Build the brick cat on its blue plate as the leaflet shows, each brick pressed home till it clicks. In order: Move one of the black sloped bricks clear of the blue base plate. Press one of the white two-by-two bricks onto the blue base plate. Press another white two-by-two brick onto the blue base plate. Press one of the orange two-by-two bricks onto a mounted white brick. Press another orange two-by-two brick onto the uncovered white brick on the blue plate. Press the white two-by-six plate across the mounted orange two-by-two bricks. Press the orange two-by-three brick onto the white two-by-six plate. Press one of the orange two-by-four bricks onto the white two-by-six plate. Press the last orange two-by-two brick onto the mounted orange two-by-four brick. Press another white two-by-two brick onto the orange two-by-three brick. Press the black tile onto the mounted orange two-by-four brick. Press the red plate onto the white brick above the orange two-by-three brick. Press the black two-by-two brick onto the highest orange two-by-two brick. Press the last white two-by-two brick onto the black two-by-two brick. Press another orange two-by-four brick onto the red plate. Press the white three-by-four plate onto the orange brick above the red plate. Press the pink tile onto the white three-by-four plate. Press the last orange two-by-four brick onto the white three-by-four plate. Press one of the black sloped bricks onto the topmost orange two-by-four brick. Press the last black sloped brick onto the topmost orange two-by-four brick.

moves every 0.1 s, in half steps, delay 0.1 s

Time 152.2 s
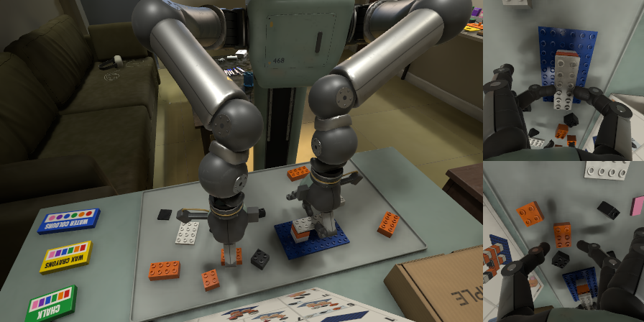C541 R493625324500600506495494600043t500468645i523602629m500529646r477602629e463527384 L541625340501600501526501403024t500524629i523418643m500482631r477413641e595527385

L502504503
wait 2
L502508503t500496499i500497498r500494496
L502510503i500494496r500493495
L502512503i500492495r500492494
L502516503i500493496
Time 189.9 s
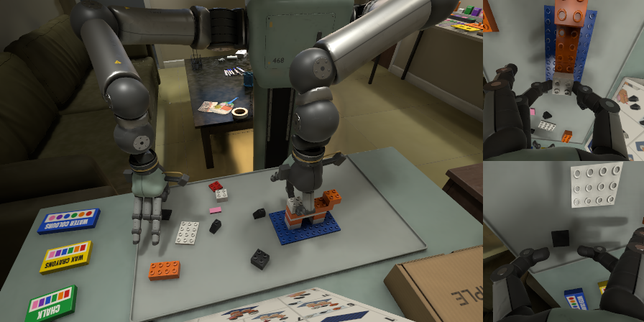C541 R445631355500600500492500400040t500470629i523603629m500528631r477603629e414532417 L531616346498600505526505404025t500521644i523422645m500478645r477412640e589521388

hold
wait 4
R502504503 L504506502t500487496m500521493
R503514505 L504502502t500501500m500501500
R503526505 L503500501m500500501
R503530505 L503498501m500501500
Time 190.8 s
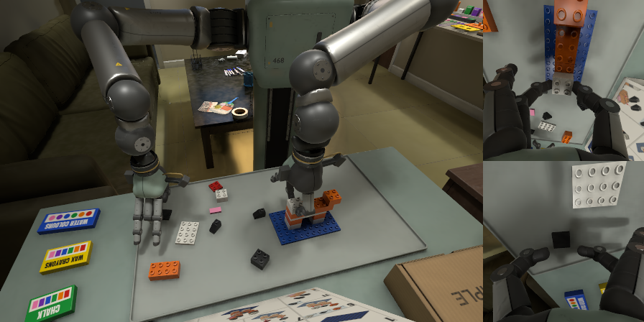C541 R446632356500600500492500400040t500470629i523603629m500528631r477603629e414533417 L531616346498600505526506404026t500521644i523422645m500477646r477412640e589521388

R502526503502500499500 L503496501t500501500m500501500
R501518502t500503500m500498500 L504494502m500501499
R502508503t500507500m500495500 L502484503t500506500i500498499m500497499r500499499
R502500503 L502472503t500509500i500487493m500495499r500493495
Rm500495500 L502466503i500486492m500494500r500491493
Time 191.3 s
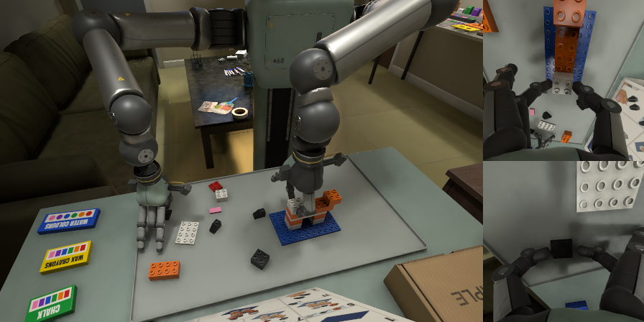C541 R446639356500600501492501400037t500472629i523603629m500526631r477603629e415536416 L531615346498600505526506404031t500524644i523422645m500475646r477412640e589520388

Rm500495500 L502468503t500505501i500486492m500497501r500492494
Rm500495500 L501480502i500487491
Rt500502500m500495500 Li500489492r500490492
Rt500499499m500497499 Li500492493
Rt500501498i500498502m500495497r500497503
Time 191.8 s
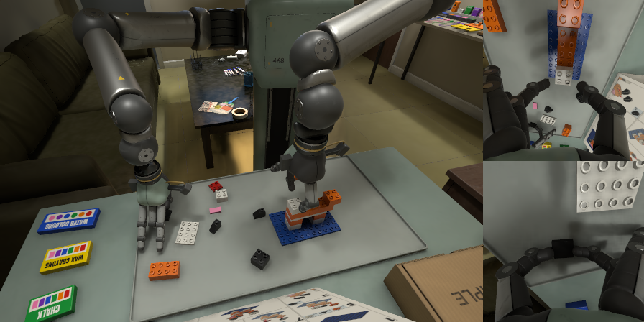C541 R446639356500600500492500400026t500477629i523603629m500521631r477603629e415536416 L531609346498600505526506404044t500531645i523402633m500470647r477406636e589517389

Rt500503498i500497503m500494497r500496504 Lr500496496
Ri500496503m500495498 Lr500498498
Ri500497503 Lr500498498
Ri500498502r500498501 Li500499500
R502498503i500496503r500498501 L505498504r500496496
